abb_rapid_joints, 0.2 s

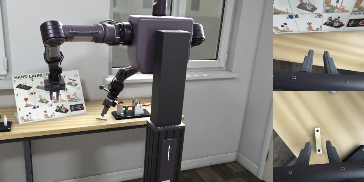R joints 59 -7 -110 75 -40 -35 -75, 346 202 46, 23 33 -92, 81 -58 0, 34. L joints 80 110 -111 115 -38 -11 -88, 341 499 172, 37 3 -93, 7 -100 0, 23. Torso joints 830. Base. Camera -1234 597 709, 89 -34 -30, -34 -94 5
T_ROB_R: MoveAbsJ [58.5,-7.2,-110.2,75.1,-40.5,-34.9,-75.4], vmax, fine, tool0;
T_ROB_R: g_MoveTo 34.4;
T_ROB_L: MoveAbsJ [80.0,110.1,-111.2,115.0,-38.2,-11.0,-88.0], vmax, fine, tool0;
T_ROB_L: g_MoveTo 22.7;
Set_torso [829.6];
Set_base [0.0,0.0,0.0];

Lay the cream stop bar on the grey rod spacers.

T_ROB_R: MoveAbsJ [56.9,-9.2,-112.0,70.2,-37.5,-33.2,-77.7], vmax, fine, tool0;
